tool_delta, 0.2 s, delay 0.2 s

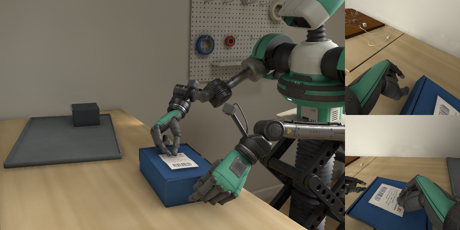R 0 348 886, 25 76 -60, -92 0 -38, 0, tips 18 39 123, 17 54 123, 6 44 70, -10 41 62, -22 39 56. L 60 374 705, -64 69 33, 30 -18 94, 15, tips 15 -26 124, 15 -68 125, 7 -44 74, -10 -40 66, -22 -39 60. Base. Camera 430, 0 26 97, 100 -1 0

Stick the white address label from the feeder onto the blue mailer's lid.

R524500528501499500501t497496501i499505501m500500501r500500500l501500500 L499501504500500500501t500500500i500500500m500500500r500500499l500500500 B500500500
